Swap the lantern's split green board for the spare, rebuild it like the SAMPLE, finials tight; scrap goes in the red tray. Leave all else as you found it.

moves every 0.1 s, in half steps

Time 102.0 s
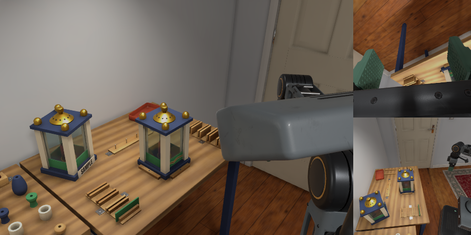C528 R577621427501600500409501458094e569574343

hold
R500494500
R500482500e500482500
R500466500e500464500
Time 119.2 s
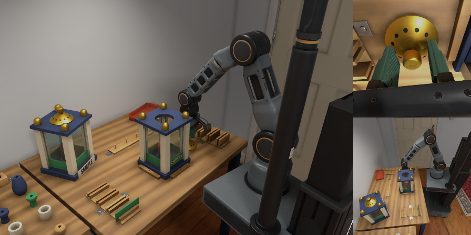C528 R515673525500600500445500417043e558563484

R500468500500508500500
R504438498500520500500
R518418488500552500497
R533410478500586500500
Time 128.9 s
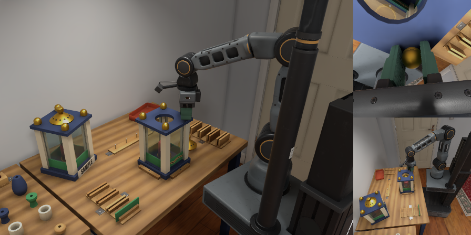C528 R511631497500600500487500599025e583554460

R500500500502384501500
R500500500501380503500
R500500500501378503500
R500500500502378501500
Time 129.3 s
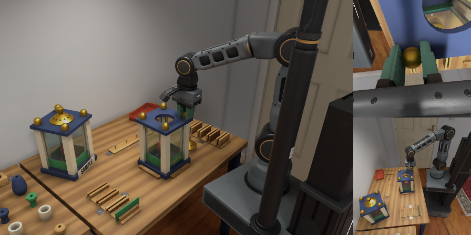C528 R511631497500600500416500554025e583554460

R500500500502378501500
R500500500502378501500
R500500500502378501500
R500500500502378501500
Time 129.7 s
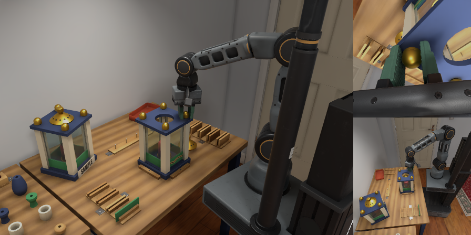C528 R511631497500600500405500467025e583554460

R500500500502378501500
R500500500500380500500
R500500500500380500500
R502500501500378500500
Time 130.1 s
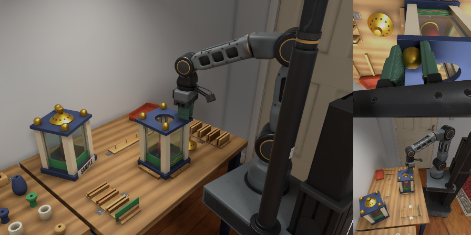C528 R511631497500600500466500406025e583554460

R502500501500378500500
R502500501502378501500
R502500501501378503500
R502500501502380501500
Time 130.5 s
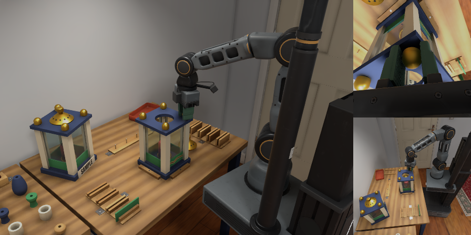C528 R511631496500600500553500415025e583554460

R502500501502380501500
R502500501502378501500
R502500501502378501500
R502500501502378501500
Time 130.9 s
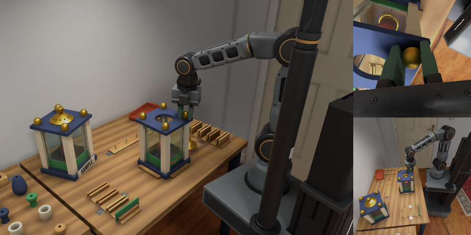C528 R511631496500600500599500488025e583554460

R501500503502378501500
R501500503501386503500
R499500502501428503500
hold
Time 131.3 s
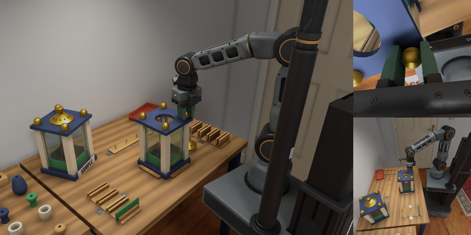C528 R511630496500600500581500559025e583554461

R499500502502496501500
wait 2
R499500502500500500510
R500500500500500500508
hold
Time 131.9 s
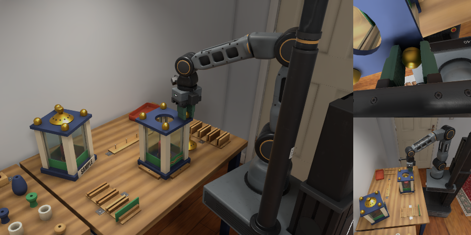C528 R511630496500600500580500561025e583554460

hold
hold
hold
R500500500500508500500
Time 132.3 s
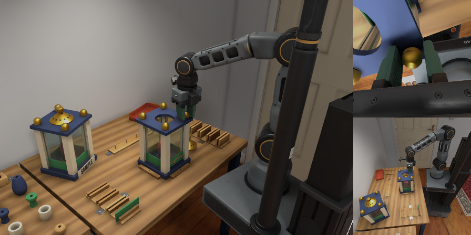C528 R511630496500600500580500560033e583554460

R500500500500550500500
R502500501500596500500
R502500501500618500500
R500500500498620499500
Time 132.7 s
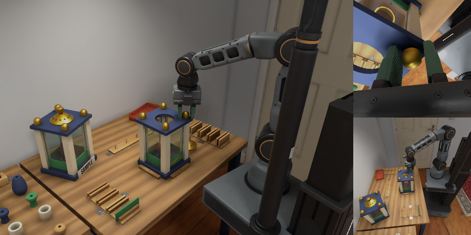C528 R512631497500600500600500496033e584554460

R498500499498620499500
R499500502500622500500
R500500500500622500500
R500500500498622499500
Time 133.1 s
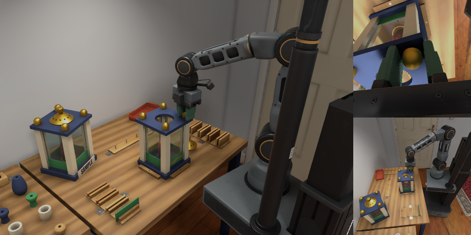C528 R511631497500600500559500419033e584554460

R500500500498620499500
R500500500500620500500
R500500500500622500500
R500500500498622499500
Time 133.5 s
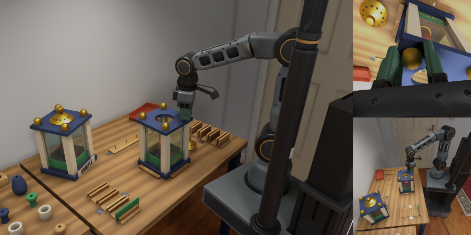C528 R511631497500600500474500403033e584554460

R500500500498622499500
R500500500500620500500
R500500500500620500500
R500500500498622499500
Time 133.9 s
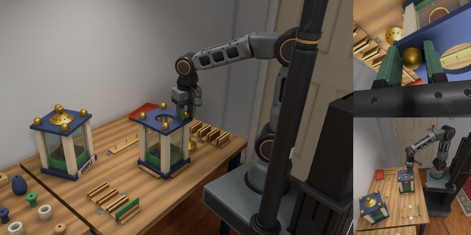C528 R511631497500600500409500460033e584554460

R500500500498622499500
R500500500500622500500
R502500501500622500500
R502500501500622500500
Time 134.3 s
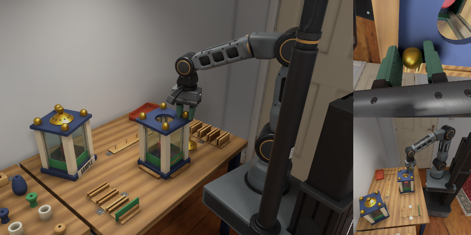C528 R511631497500600500412500547033e583554460

R500500500498622499500
R498500499498620499500
R500500500500620500500
R500498500500612500467
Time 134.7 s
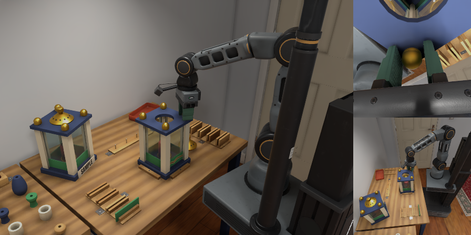C528 R511631497500600500480500598033e583554460

R500498500500572500500
R500500500500528500500
hold
R500500500
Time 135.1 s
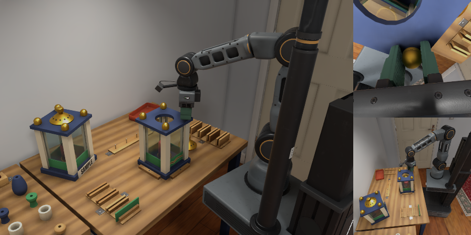C528 R511630497500600500502500600026e584554460

hold
R500500500500490500500
R500500500500450500500
R500500500500406500500
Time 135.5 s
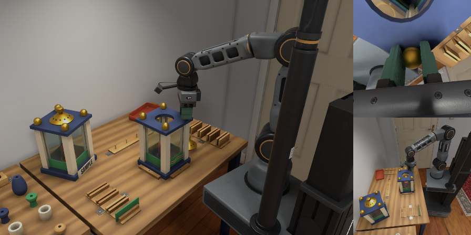C528 R511630497500600500478500597025e583554460

R500500500502384501500
R500500500502378501500
R500500500502378501500
R500500500502378501500
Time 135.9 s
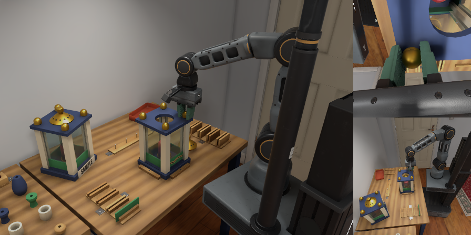C528 R511630497500600500410500544025e583554460

R500500500502380501500
R500500500502378501500
R500500500501378503500
R500500500499378502500
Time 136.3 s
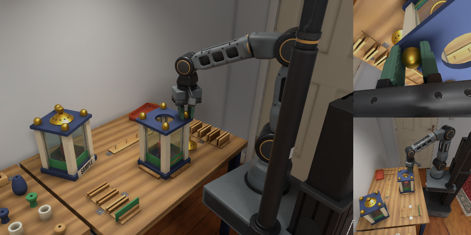C528 R511630497500600500410500457025e583554460

R500500500500380500500
R500500500502380501500
R500500500502378501500
R502500501502378501500
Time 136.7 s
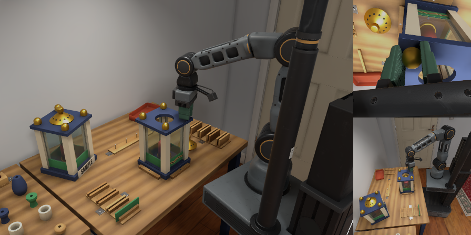C528 R511630497500600500477500403025e583554460

R502500501500378500500
R502500501500378500500
R502500501502378501500
R502500501502378501500
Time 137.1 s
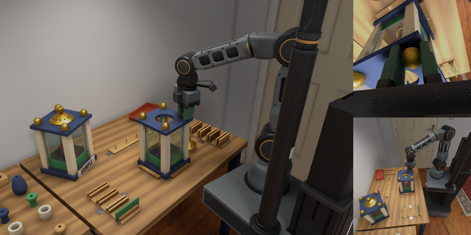C528 R511630496500600500562500421025e583554460

R502500501502378501500
R502500501502378501500
R502500501502380501500
R502500501502380501500
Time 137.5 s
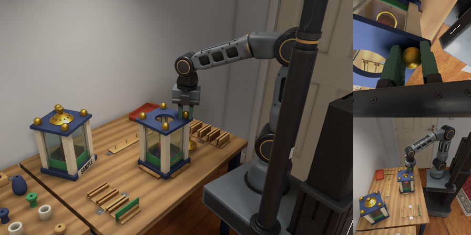C528 R511630496500600500600500499025e583554460

R502500501502378501500
R499500502501386503500
R499500502501428503500
hold
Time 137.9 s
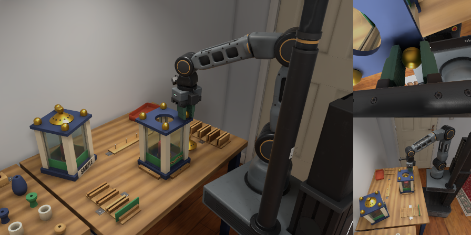C528 R511630496500600500580500560025e583554460

hold
hold
R499500502500500500510
R499500502500500500508
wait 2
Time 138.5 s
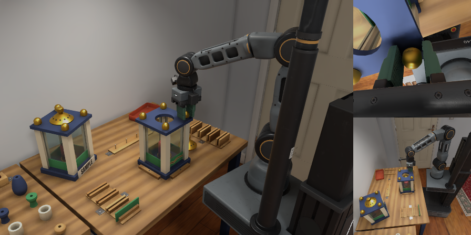C528 R511630497500600500580500560035e583554461

hold
hold
R500500500500526500500
R501500498500574500500
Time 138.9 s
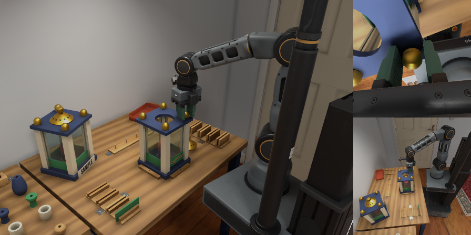C528 R511630497500600500584500554033e583554461

R501500498500608500500
R500500500500620500500
R500500500500622500500
R500500500498622499500
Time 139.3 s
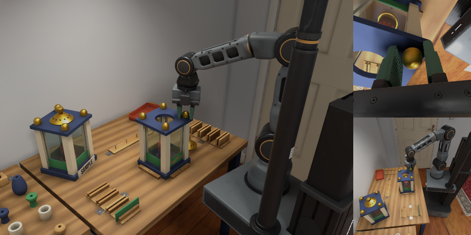C528 R511630497500600501597500474033e584554460

R500500500498622499500
R501500503500622500500
R502500501500622500500
R500500500498620499500
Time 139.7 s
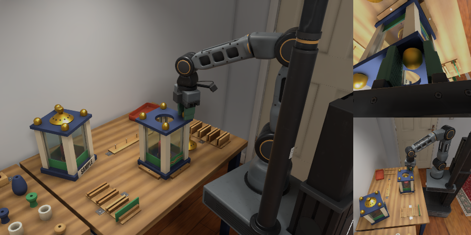C528 R511630497500600500539501408033e584554460

R500500500498620499500
R500500500500622500500
R500500500500622500500
R500500500498620499500
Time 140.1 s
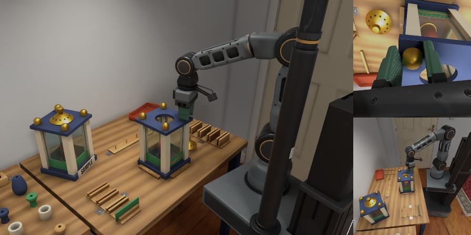C528 R511630497500600500453500412033e584554460

R500500500498620499500
R500500500500622500500
R500500500500622500500
R500500500500620500500
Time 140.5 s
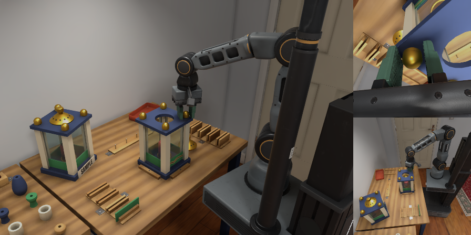C528 R511630497500600500402500481033e583554460

R500498500498620499500
R500498500498622499500
R500500500500622500500
R500500500500622500500
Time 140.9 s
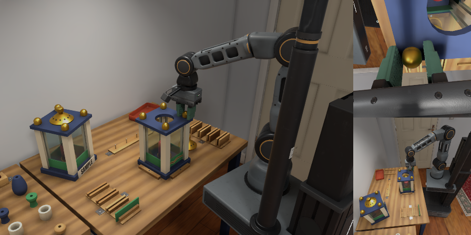C528 R511630497500600500424500565033e583554460

R500500500500622500500
R500500500500620500500
R500500500500594500467
R500500500500548500500
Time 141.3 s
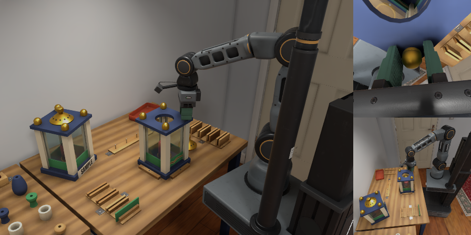C528 R511630497500600500496500600033e584554460

hold
hold
hold
hold
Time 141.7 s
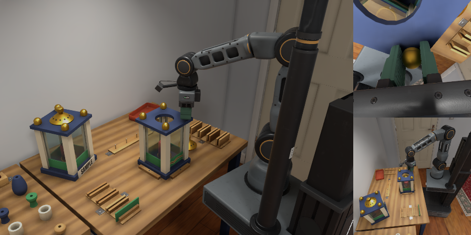C528 R511630497500600500502500600024e584554460

R500500500500472500500
R500500500500424500500
R500500500500392500500
R500500500500382500500
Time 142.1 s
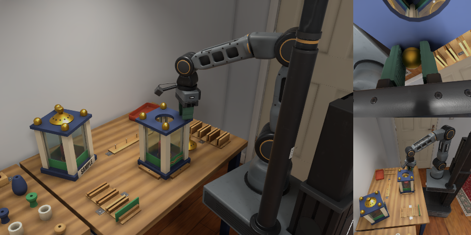C528 R511630497500600500457500590024e583554460

R500500500500380500500
R500500500502378501500
R500500500501378503500
R500500500501378503500
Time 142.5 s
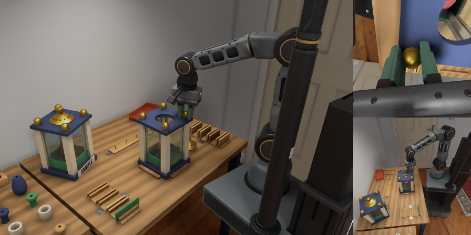C528 R511630497500600500403500523024e583554460

R500500500502378501500
R500500500502378501500
R500500500502378501500
R500500500500380500500
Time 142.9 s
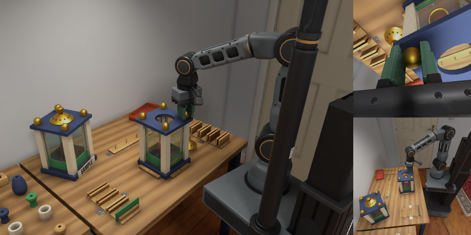C528 R511630497500600500422500438024e584554460

R500500500500380500500
R500500500502378501500
R500500500502378501500
R500500500500378500500
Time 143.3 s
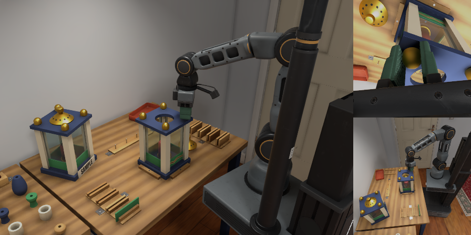C528 R511630497500600500499500400024e584554460

R500500500500378500500
R500500500502378501500
R500500500502378501500
R500500500502378501500
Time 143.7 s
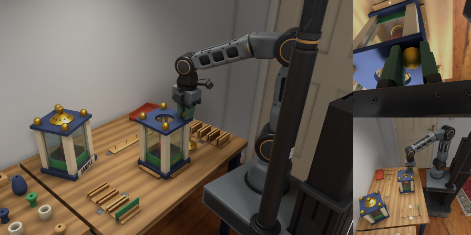C528 R511630497500600500578500437024e583554460

R500500500502380501500
R500500500501380503500
R500500500501378503500
R500500500502378501500
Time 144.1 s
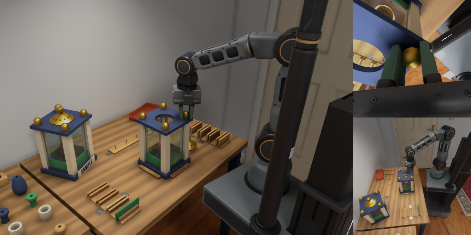C528 R511630497500600500598500521024e583554460

R500500500502406501500
R500500500499452502500
hold
hold
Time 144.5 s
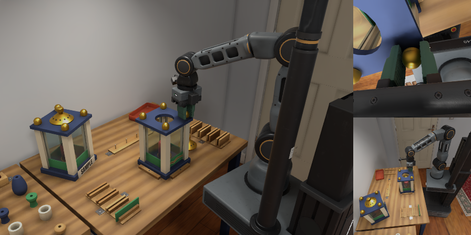C528 R511630497500600500580500560024e583554460

hold
R500500500500500500510
R500500500500500500509
hold
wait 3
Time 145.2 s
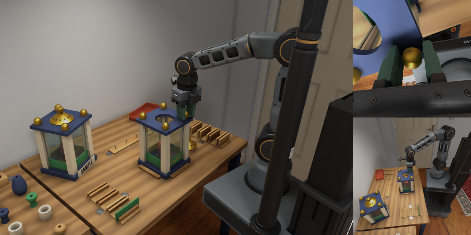C528 R511630497500600500580500560033e583554460

hold
hold
R500500500500528500500
R500500500500574500500
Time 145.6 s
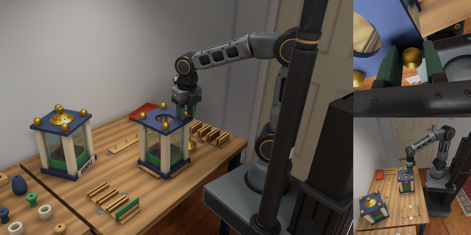C528 R511630497500600500588500548033e583554460

R500500500500608500500
R500500500500620500500
R500500500500622500500
R500500500498622499500
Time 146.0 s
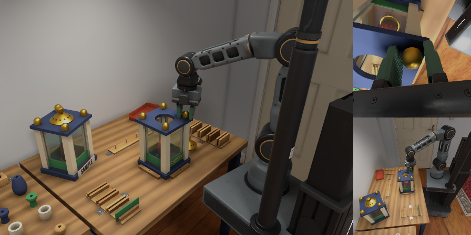C528 R511630497500600500593500463033e584554460

R500500500498622499500
R500500500498620499500
R500500500500620500500
R502500501500622500500
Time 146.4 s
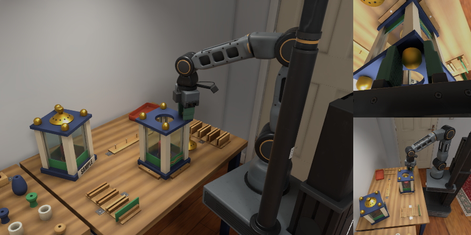C528 R511630497500600500530500404033e584554460

R500500500498622499500
R500500500498622499500
R499500502498620499500
R500500500500620500500
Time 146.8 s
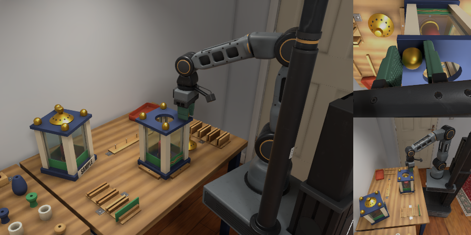C528 R511630497500600500444500417033e583554460

R500500500500622500500
R500500500498622499500
R500500500498622499500
R500500500498622499500
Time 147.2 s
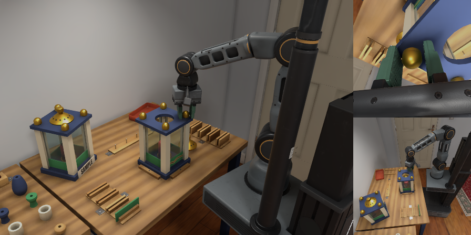C528 R511630497500600500400500493033e583554460

R500498500500622500500
R500498500500620500500
R500500500500620500500
R500500500498622499500
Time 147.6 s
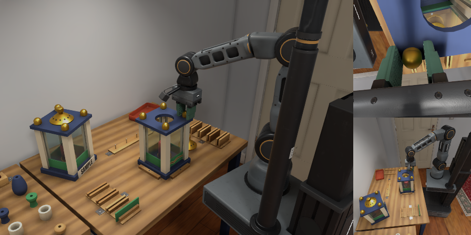C528 R511630497500600500432500573033e584554460

R500500500498622499500
R500500500500622500500
R500500500500594500467
R500500500500546500500
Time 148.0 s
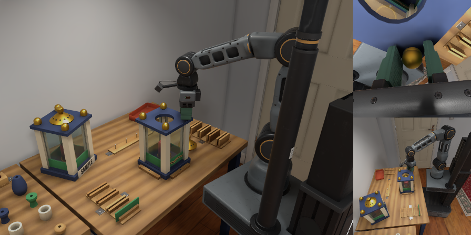C528 R511630497500600500500500600033e584554460

R500500500500512500500
hold
hold
hold
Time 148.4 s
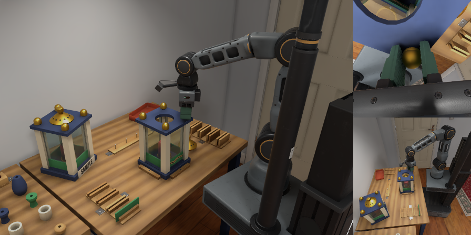C528 R511630497500600500502500600025e584554460

hold
hold
R500500500500474500500
R500500500500426500500
R500500500500392500500
